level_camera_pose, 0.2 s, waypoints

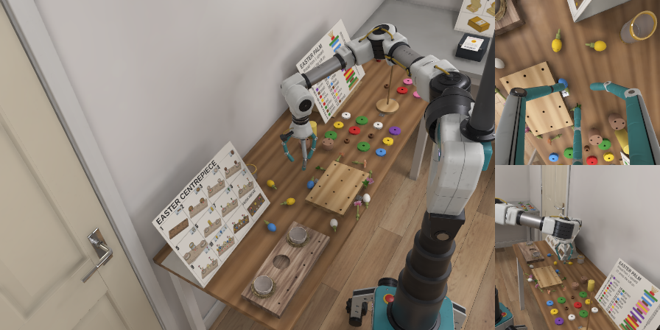R 79 1278 1280, 0 100 0, -12 0 99, 60, tips 0 -36 199, 32 18 199, -31 18 199. Base. Camera 1388, -7 70 71, 100 10 0
R520820570500600500488500599060t500500500i500500500m500500500 B500500500

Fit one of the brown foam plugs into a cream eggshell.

R522820589500600500490500599060
